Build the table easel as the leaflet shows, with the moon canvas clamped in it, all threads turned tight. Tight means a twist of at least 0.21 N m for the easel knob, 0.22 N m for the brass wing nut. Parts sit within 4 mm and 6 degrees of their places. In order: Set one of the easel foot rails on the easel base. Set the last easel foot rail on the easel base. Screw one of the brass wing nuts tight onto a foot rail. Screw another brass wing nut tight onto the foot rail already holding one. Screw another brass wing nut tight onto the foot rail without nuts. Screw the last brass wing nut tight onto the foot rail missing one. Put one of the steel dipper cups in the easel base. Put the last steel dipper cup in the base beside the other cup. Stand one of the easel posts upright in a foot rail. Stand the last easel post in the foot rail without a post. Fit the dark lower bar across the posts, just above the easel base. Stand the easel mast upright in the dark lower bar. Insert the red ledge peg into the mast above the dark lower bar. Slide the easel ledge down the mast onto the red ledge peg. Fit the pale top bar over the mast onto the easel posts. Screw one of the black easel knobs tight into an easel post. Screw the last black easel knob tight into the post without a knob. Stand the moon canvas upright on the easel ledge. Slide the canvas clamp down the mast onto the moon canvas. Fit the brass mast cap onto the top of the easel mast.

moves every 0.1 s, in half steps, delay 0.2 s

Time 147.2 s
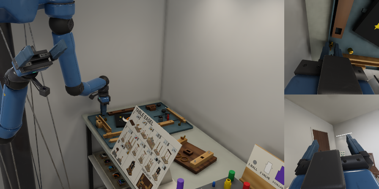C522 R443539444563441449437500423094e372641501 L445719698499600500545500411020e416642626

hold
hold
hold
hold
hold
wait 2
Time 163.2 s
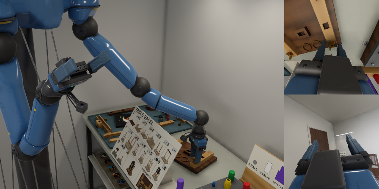C522 R476539418562441449436500423094e405641476 L577708560500600500527500404040e505618573

L500500500501390498500
L500500500501390498500
L498500499500390500500
L500500500500392500500
L500498500500392500500
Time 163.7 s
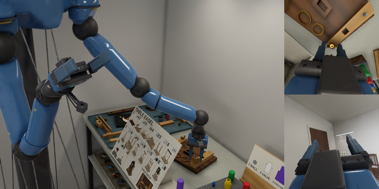C522 R476539418562441449436500423094e405641476 L578708560500600500597500476040e505618573

L500498500500390500500
L500500500500390500500
L500500500501398498500
L500500500501436498500
L497500501500478500500
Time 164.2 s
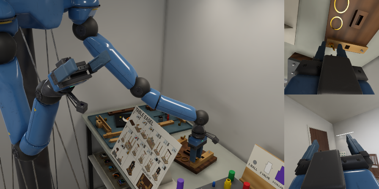C522 R476539418562441449436500423094e405641476 L578708560500600500570500572040e505618573

hold
hold
L500500500500500500460
hold
hold
hold
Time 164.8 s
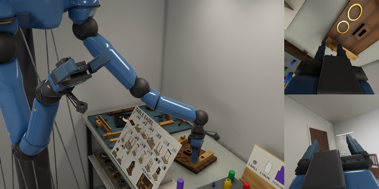C522 R476539418562441449436500423094e405641476 L577708560500600500537500593040e504619573

L500498500
hold
hold
hold
L500500500500508500500
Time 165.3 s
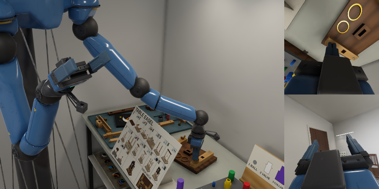C522 R476539418562441449436500423094e405641476 L578708560500600500537500593003e504619573

L500498500500548500500
L500498500500588500500
L500498500500606500500
L498498499500608500500
L498498499500610500500
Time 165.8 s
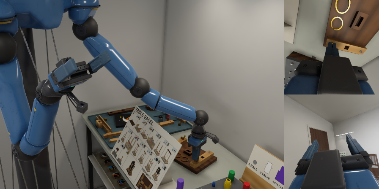C522 R476539419562441449436500423094e405641476 L578708560500600500574500567003e504619573

L498498499499610502500
L496498498499610502500
L496498498500610500500
L498498499500610500500
L498498499499610502500
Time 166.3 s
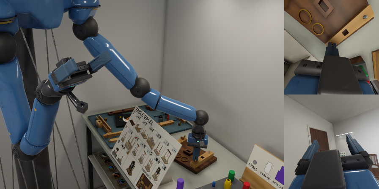C522 R476539419562441449436500423094e405641476 L578708560500600500595500470003e505619573

L498498499499610502500
L498498499500610500500
L497498501500610500500
L497498501500610500500
L497498501500610500500
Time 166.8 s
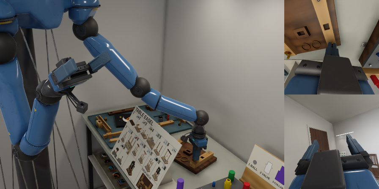C522 R476539418562441449436500423094e405641476 L578708560500600500521500402003e505618573

L497498503502610501500
L497498503502610501500
L498498504500610500500
L498498504500610500500
L500498504502610501500
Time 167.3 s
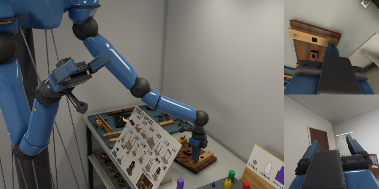C522 R476539418562441449436500423094e405641476 L578708559500600500433500425003e505618572

L500498504502610501500
L502498505500610500500
L502498505500610500500
L502498505500610500500
L502498505500608500500
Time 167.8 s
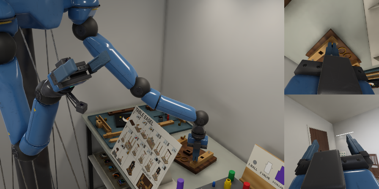C522 R476539418562441449436500423094e405641476 L577708559500600500405500531003e505618572

L502498505500608500500
L503498503498610499500
L503498503498604499500
L503498503500564500500
hold
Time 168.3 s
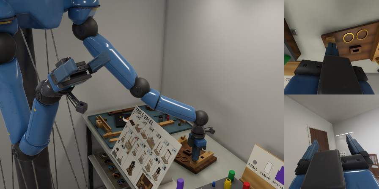C522 R476539418562441449436500423094e405641476 L577708560500600500469500595003e505618573

hold
L504498502501500498500
hold
hold
L504498502500498500537
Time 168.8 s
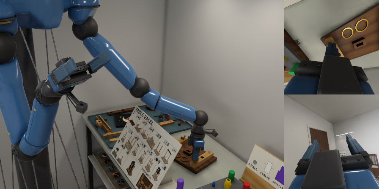C522 R476539418562441449436500423094e405641476 L577708560500600500497500600003e504619573

hold
hold
hold
hold
hold
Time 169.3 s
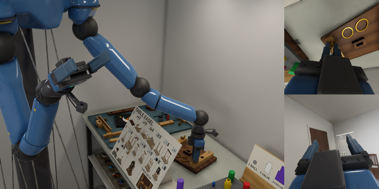C522 R476539418562441449436500423094e405641476 L577708560500600500497500600022e505618573

L500498500500492500500
L500498500501454498500
L500500500501412498500
L497500501500394500500
L499500502500392500500
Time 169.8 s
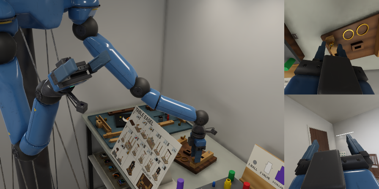C522 R476539418562441449436500423094e405641476 L578708560500600500472500596040e505618573

L500500500500390500500
L500498500500390500500
L500498500500390500500
L500500500500390500500
L500500500500390500500
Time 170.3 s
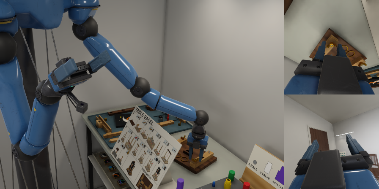C522 R476539418562441449436500423094e405641476 L578708560500600500403500525040e505618573

L500498500500390500500
L500498500500392500500
L498500499500392500500
L498500499500390500500
L500500500500390500500
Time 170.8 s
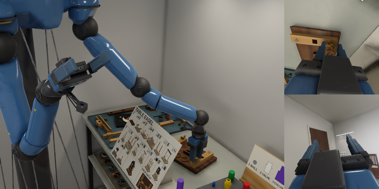C522 R476539418562441449436500423094e405641476 L578708560500600500430500429040e505618573

L500498500500390500500
L500498500500390500500
L500500500500390500500
L499500502500390500500
L500500500500392500500
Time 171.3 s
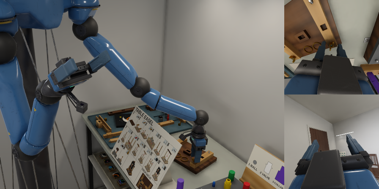C522 R476539418562441449436500423094e405641476 L578708560500600500527500404040e505618573

L500500500500392500500
L500498500500390500500
L500498500500390500500
L498500499500390500500
L498500499500390500500
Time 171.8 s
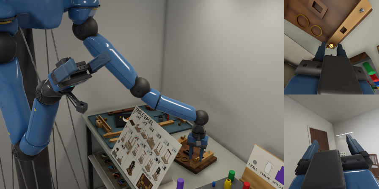C522 R476539418562441449436500423094e405641476 L578708560500600500597500475040e505618573

L499500502500390500500
L499500502500390500500
L500500500500392500500
L500500500502398501500
L500498500502436501500
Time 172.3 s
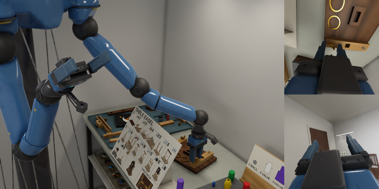C522 R476539418562441449436500423094e405641476 L577708560500600499570500572040e504619573

hold
hold
hold
L500500500500500500460
hold
hold
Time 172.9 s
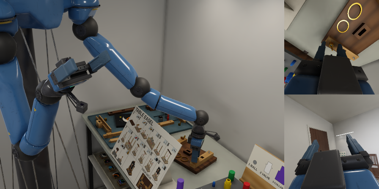C522 R476539418562441449436500423094e405641476 L578708560500600500538500593040e505618573

hold
hold
hold
hold
hold
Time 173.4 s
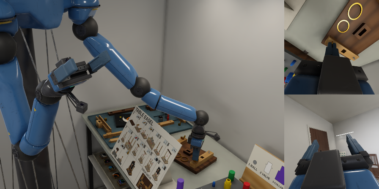C522 R476539418562441449436500423094e405641476 L578708560500600500538500593003e505618572

L499498502500524500500
L499500502500570500500
L499500502500600500500
L499498502498608499500
L499498502498610499500
L499500502500610500500
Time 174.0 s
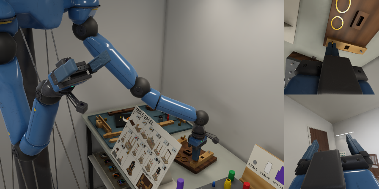C522 R476539418562441449436500423094e405641476 L578708560500600500567500574003e505618573

L499500502500610500500
L499500502500610500500
L499500502500610500500
L499500502500608500500
L499500502499608502500
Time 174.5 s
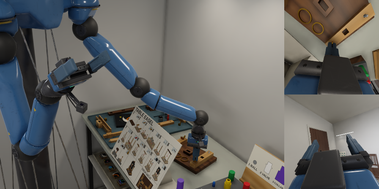C522 R476539418562441449436500423094e405641476 L577708560500600500595500469003e505618573

L499500502499610502500
L499500502500610500500
L499500502500610500500
L499500502500610500500
L499500502500610500500
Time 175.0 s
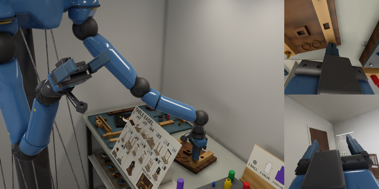C522 R476539418562441449436500423094e405641476 L577708560500600500521500402003e505618573

L499500502500610500500
L499500502500610500500
L499500502500610500500
L499500502500610500500
L500500500500610500500
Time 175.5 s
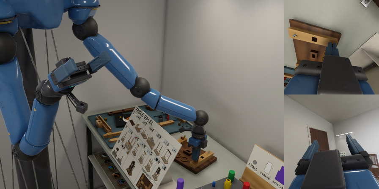C522 R476539418562441449436500423094e405641476 L577708560500600500426500433003e505618573

L500500500500610500500
L499500502500610500500
L499500502500610500500
L499500502500610500500
L499500502500610500500
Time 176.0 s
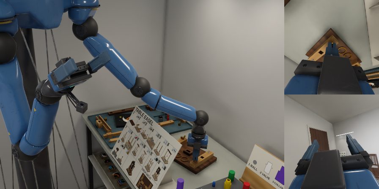C522 R476539418562441449436500423094e405641476 L577708560500600500405500531003e505618573

L499500502500610500500
L499500502500610500500
L499498502500584500500
L499498502500540500500
hold
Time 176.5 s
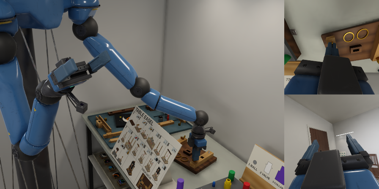C522 R476539418562441449436500423094e405641476 L577708560500600500479500598003e505618573

hold
L499498502500500500537
hold
hold
hold
L500500500
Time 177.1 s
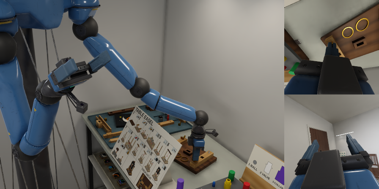C522 R476539418562441449436500423094e405641476 L577708560500600500498500600003e504619573

hold
L501500498500492500500
L500498500500452500500
L500498500500412500500
L500500500500394500500
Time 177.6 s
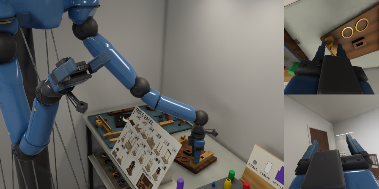C522 R476539419562441449436500423094e405641476 L577708560500600500496500600040e505618573

L500500500500390500500
L500498500500390500500
L500498500500390500500
L500500500500390500500
L500500500500390500500
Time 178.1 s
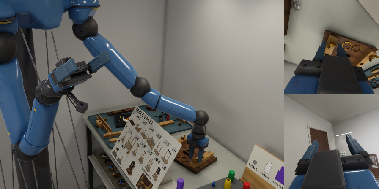C522 R476539419562441449436500423094e405641476 L578708560500600500415500553040e505618573

L500498500500392500500
L497498501502392501500
L497500501502390501500
L500500500500390500500
L500498500500390500500
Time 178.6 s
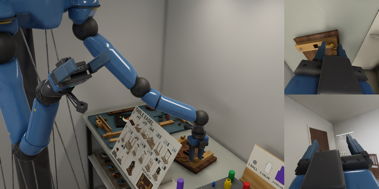C522 R476539418562441449436500423094e405641476 L578708560500600500407500463040e505618573

L500498500500390500500
L500500500500390500500
L500500500500390500500
L500500500501392498500
L500500500501392498500
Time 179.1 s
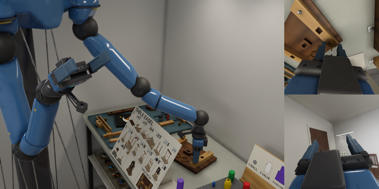C522 R476539418562441449436500423094e405641476 L577708560499600500496500400040e505618573

L498500499500390500500
L500498500500390500500
L500498500500390500500
L500498500500390500500
L500500500500390500500
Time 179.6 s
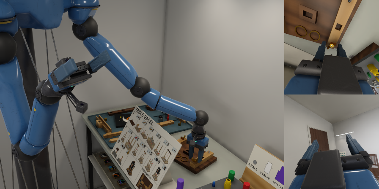C522 R476539418562441449436500423094e405641476 L577708560500600500579500438040e505618573

L500500500500390500500
L500500500501390498500
L500500500501392498500
L500500500500392500500
L499498502500398500500
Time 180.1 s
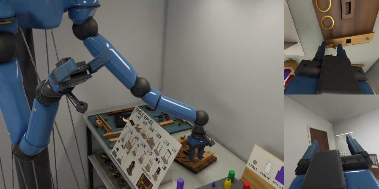C522 R476539418562441449436500423094e405641476 L578708560500600500588500547040e505618573

L499498502500436500500
L500500500500478500500
hold
hold
L500498500500500500460
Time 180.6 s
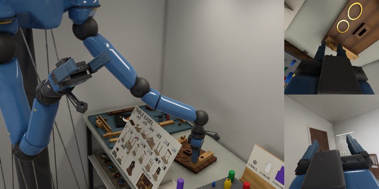C522 R476539418562441449436500423094e405641476 L578708560500600500537500593040e505618573

hold
hold
hold
hold
hold
hold
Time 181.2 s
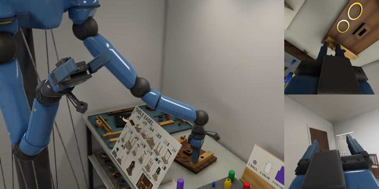C522 R476539418562441449436500423094e405641476 L578708560500600500537500593029e505618573

hold
L499500502500508500500
L499500502500548500500
L499500502500588500500
L499500502500606500500
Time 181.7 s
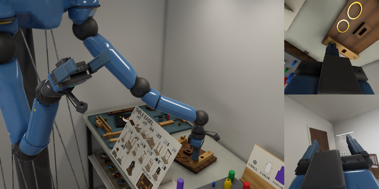C522 R476539418562441449436500423094e405641476 L578708560500600500544500590003e505618573

L499500502500610500500
L499500502500610500500
L499500502500610500500
L499500502500610500500
L499500502500610500500
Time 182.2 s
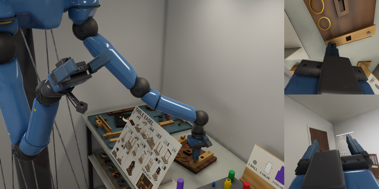C522 R476539418562441449436500423094e405641476 L577708560500600500598500521003e505618573

L499500502500610500500
L499500502499610502500
L499500502499610502500
L499500502500610500500
L499500502500610500500
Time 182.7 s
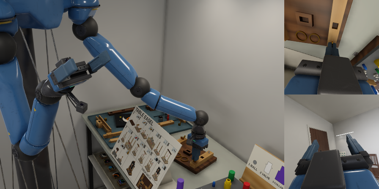C522 R476539418562441449436500423094e405641476 L577708560500600500567500426003e505618573

L499500502500610500500
L499500502500610500500
L499500502500610500500
L499500502500610500500
L499500502500610500500
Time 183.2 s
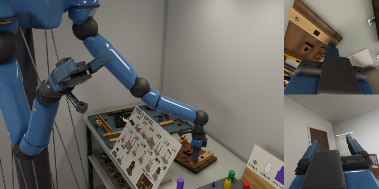C522 R476539418562441449436500423094e405641476 L577708560500600500469500405003e505618573

L500500500500610500500
L500500500500610500500
L500500500500610500500
L499500502500610500500
L499500502500610500500
